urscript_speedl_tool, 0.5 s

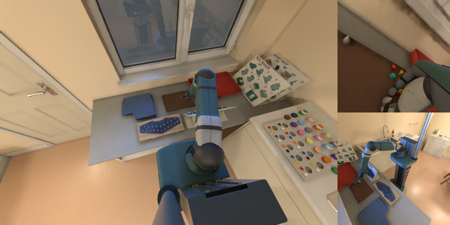R 185 909 702, 0 100 0, 9 0 100, 10, tips 15 29 124, 15 64 125, 7 44 74. Base. Camera 933, 0 86 51, 100 0 0

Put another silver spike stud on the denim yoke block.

speedl(in_tool([0.000, 0.000, 0.011, 0.00, 0.00, 0.00]), a=5)
rq_move(248)
set_thumb([0.000, 0.004, -0.002])
set_index([0.000, -0.005, -0.002])
set_middle([0.000, 0.000, -0.007])
set_base([0.000, 0.000, 0.000])
